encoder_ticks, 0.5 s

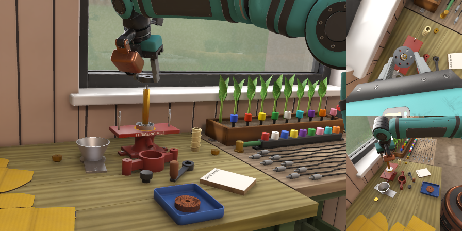R joints -24 18 72 -24 80 -111, 847 254 228, 32 -30 -90, -68 -74 0, 52. Camera -184 552 372, 91 -34 -23, -34 -94 7
1774,2258,2863,1774,2957,784,52

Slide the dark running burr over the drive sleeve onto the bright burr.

1774,2256,2894,1771,2930,796,43
